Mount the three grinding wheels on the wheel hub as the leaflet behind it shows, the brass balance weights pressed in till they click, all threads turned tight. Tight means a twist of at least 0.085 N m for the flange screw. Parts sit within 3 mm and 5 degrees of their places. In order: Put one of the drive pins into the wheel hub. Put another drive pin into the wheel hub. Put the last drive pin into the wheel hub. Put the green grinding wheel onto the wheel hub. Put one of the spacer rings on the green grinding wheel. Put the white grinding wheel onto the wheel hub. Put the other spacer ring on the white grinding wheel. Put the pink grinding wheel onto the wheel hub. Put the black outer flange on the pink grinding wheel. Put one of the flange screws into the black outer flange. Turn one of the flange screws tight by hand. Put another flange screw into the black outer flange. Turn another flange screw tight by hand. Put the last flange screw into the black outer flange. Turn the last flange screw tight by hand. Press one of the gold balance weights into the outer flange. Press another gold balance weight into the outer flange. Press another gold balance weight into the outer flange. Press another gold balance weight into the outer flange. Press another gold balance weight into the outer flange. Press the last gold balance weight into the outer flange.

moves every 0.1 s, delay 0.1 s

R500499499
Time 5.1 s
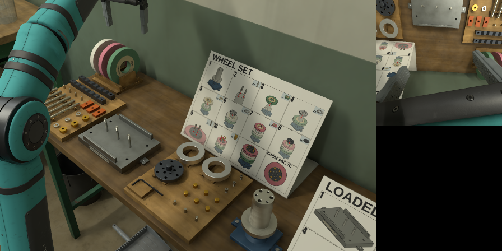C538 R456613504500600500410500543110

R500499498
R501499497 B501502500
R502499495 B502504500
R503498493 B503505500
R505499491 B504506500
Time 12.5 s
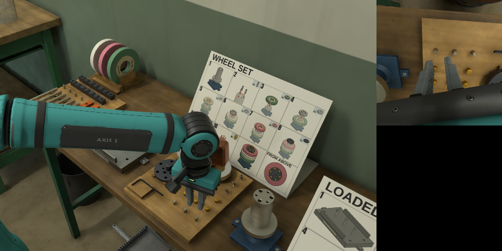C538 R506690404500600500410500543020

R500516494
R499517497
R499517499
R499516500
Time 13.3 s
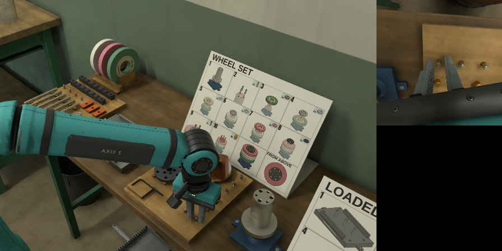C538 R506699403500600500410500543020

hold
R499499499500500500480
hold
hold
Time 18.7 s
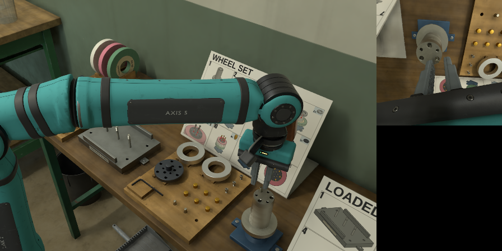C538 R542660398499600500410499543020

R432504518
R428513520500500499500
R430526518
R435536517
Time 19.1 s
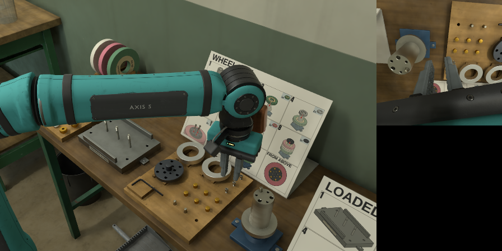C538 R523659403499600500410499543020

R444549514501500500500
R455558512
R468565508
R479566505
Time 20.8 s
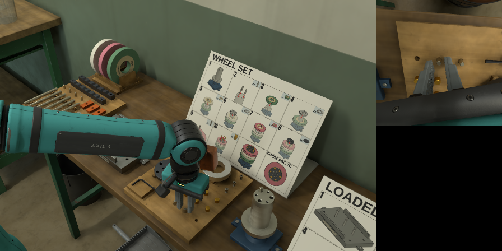C538 R499699410500600500410500543020

hold
hold
hold
R499499500500500500480
hold
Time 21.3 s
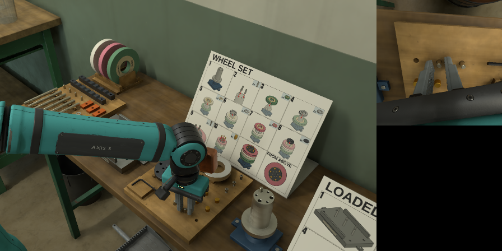C538 R499700409500600500410500543020

hold
hold
R499498499
R499493499
R499487499
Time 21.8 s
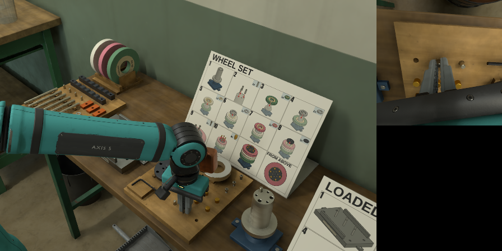C538 R499700410500600500410499543007

R500478499
R501469499
R504454497
R509441495
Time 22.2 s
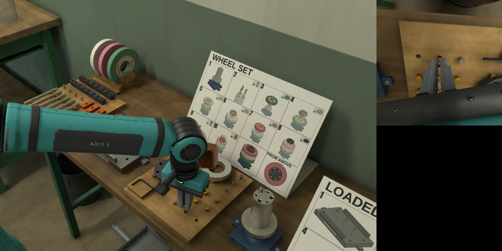C538 R499694409500600500410500543007

R517434491
R525433487
R536439483
R546446478
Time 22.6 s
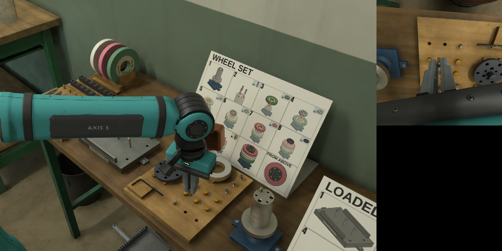C538 R503678408500600500410500543007

R555457474
R561466471499500499500
R564476469
R564484469
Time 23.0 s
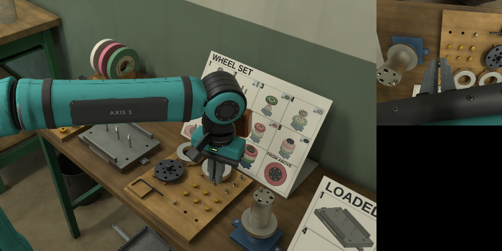C538 R520660400500600501410499543007

R556492473
R545498478
R527504487
R513508493
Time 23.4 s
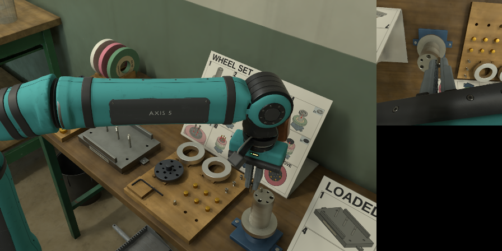C538 R539657391500600500410500543007

hold
hold
hold
hold
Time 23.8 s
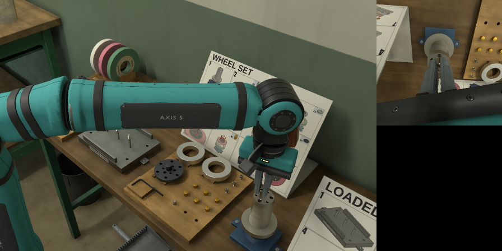C538 R542659390500600500410500543007

R498500500
R498501499
R498503499501500501500
R499504499
R499505500501500502500
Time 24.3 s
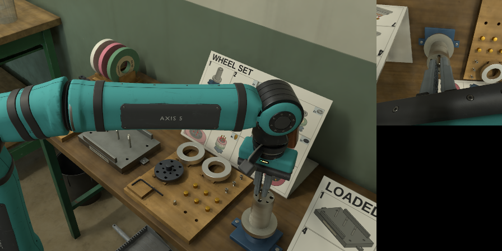C538 R542659390500600500410500543007

R499505500
R499505500
R499505499
R499505499
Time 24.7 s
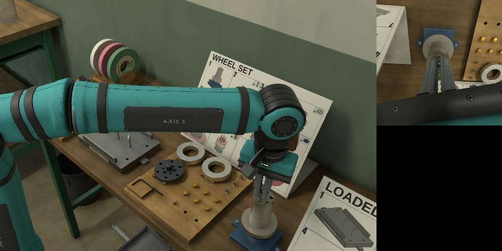C538 R542662390498600501410498543007

R499505499
R498505500
R498505500
R498504500
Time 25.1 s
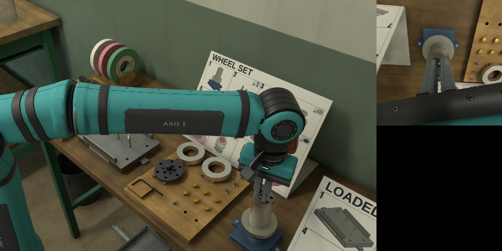C538 R542664390498600501410498543007

R499503500
hold
hold
R499500499500500500510
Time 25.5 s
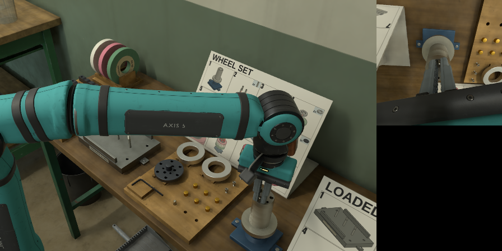C538 R542665390498600501410498543007

R499500499500500500508
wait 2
R498498500
hold
R499497500
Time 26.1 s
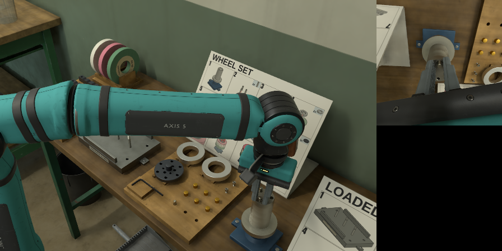C538 R542665390498600501410498543015

R499491500
R498484500
R491478503
R481476508
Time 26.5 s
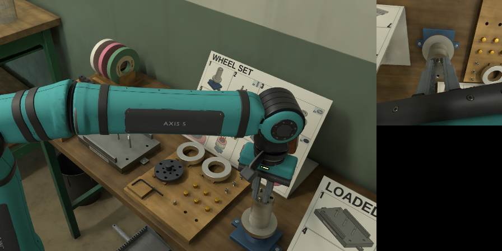C538 R542663390498600501410498543015

R465481517
R450490525500500499505
R439499531
R434506533
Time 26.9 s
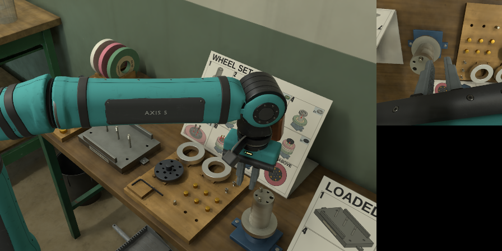C538 R531658395499600500410499543020

R434512533
R435519533
R438528531
R442536529
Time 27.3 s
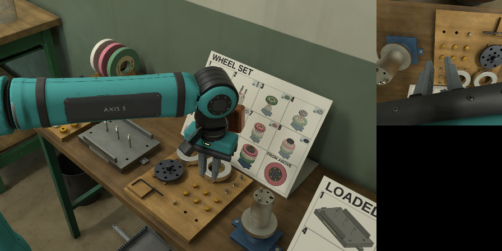C538 R511662406499600500410499543020

R450547525
R458556521500500499500
R470562515
R480563509
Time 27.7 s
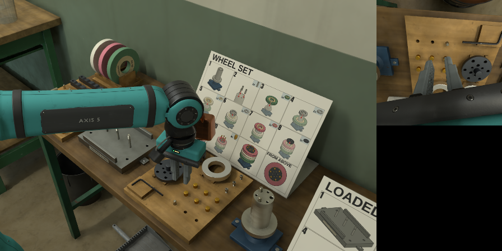C538 R495677414500600500410500543020

R489552504501500500500
R494539502
R497522500
hold
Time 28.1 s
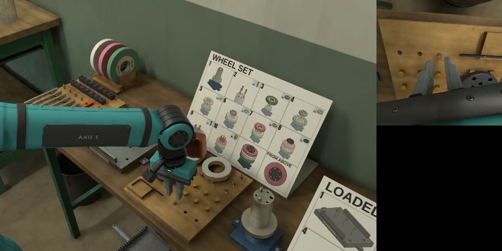C538 R492694416500600500410500543020

hold
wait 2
R500503500
R500508500
R500512500
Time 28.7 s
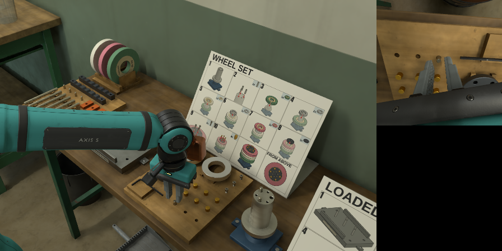C538 R491695416500600500410500543020

R500512499
R500509499
hold
hold
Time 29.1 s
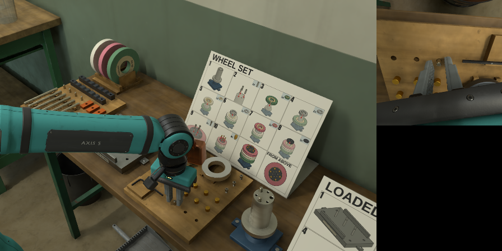C538 R492699416500600500410500543020

hold
hold
R499499499500500500480
hold
hold
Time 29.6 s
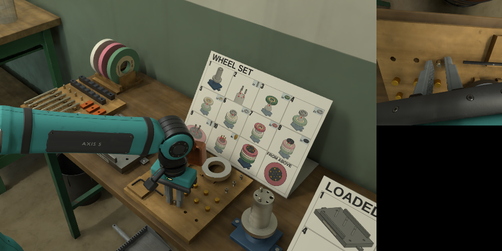C538 R492700416500600500410500543012

hold
R499496500
R499491500
R500482500
R500473499
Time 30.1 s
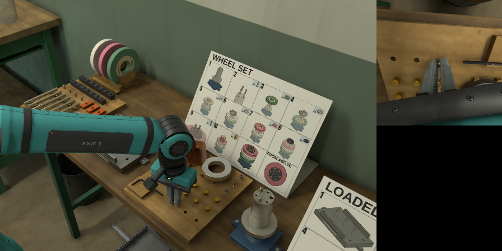C538 R492699416500600500410500543007

R503460498
R506446496
R514436493
R522431490
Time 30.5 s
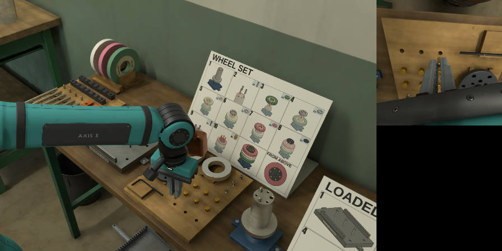C538 R493689416500600500410500543007

R532434485
R542441481
R552450477
R559460474
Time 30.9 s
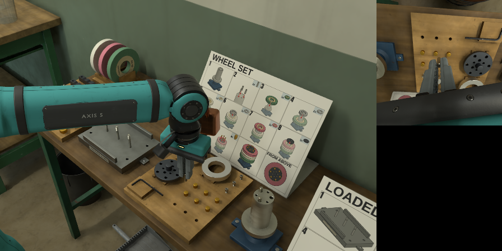C538 R501668412500600501410500543007

R564470472
R567478470
R570485469
R571491469
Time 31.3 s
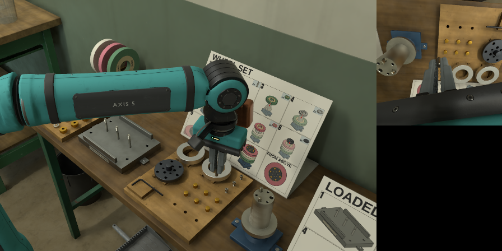C538 R521656404500600501410499543007

R567497471
R559503474
R543509480
R525513488
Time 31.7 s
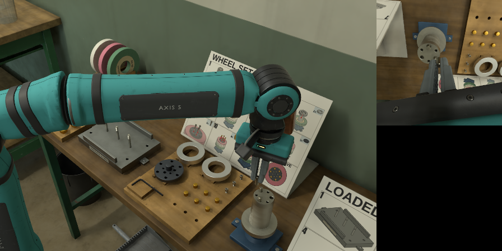C538 R543655395499600501410499543007

R510512494
R501508498
hold
hold
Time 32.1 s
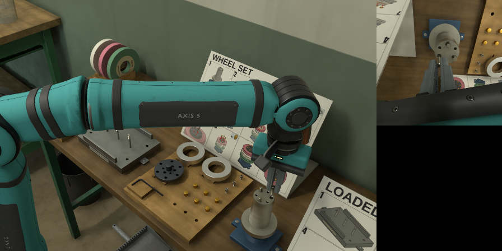C538 R549659392500600500410500543007

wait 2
R499499500
R499501500
R499504500
R499506499500500499500
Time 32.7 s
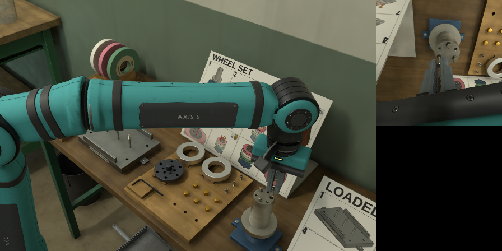C538 R549660392500600500410500543007

R499506499
R499506499
R499506500
R499507500
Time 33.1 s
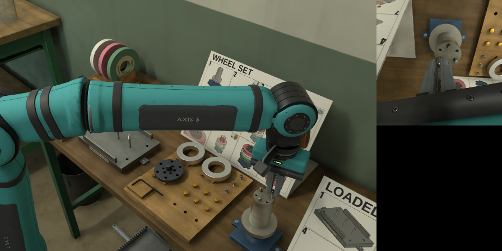C538 R549662392501600500410500543007

R499508500
R499507500
hold
R499502499
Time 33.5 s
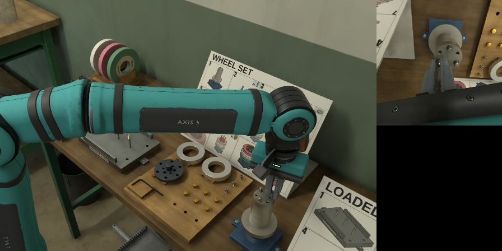C538 R549664392500600500410500543007

hold
hold
hold
R499499500500500500510
R499499500500500500508
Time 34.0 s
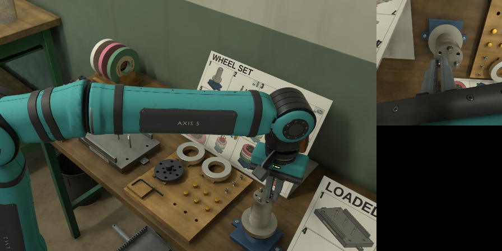C538 R549665392500600500410500543007

hold
hold
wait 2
R498494499
R498487499
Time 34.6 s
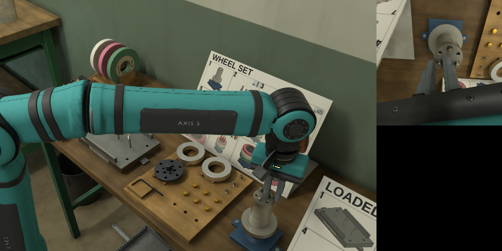C538 R549665392500600500410500543015

R494480507500498500500
R486474521500494500500
R475475538500488500500
R465479552500484500500
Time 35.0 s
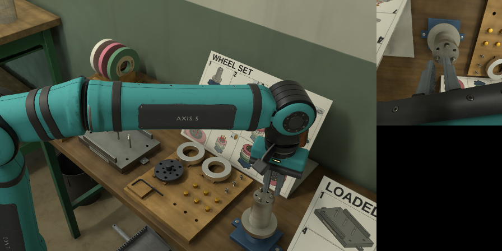C538 R548660394500600500409500541015

R459485562500480500500
R457490566500477500500
R456493568500474500500
R456496568500472500500
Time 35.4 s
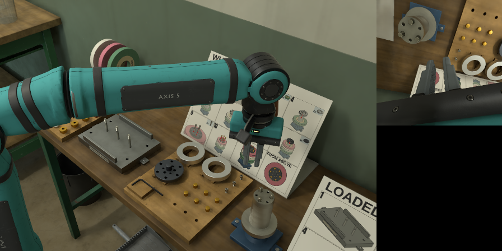C538 R537655412501600499403501522015

R456497569501470500529
R456498569501469501500
R456499569501468501500
R455499569501466501500
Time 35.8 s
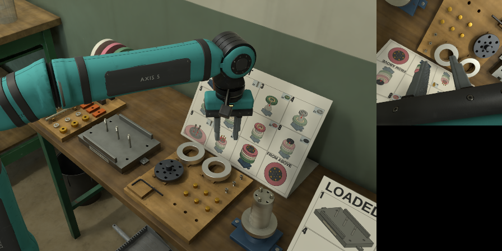C538 R523654434501600499400501491044

R455499569501465500500
R455499569501464500500
R455499569501463501500
R456500569500462501500
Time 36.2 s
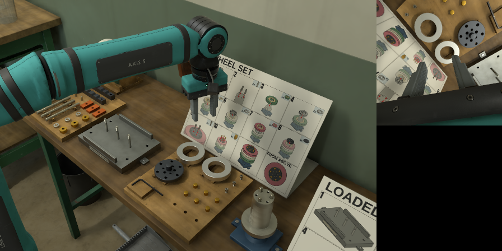C538 R510654456501600500411501455044

R456500569500462501500
R456499569500462501500
R455499569501462501500
R455499569501462501500
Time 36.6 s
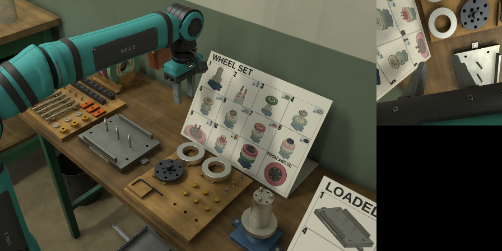C538 R496654478501600499437500422044

R455500569501462501500
R456499569501462500500
R456500569501462500500
R456499569501463500500
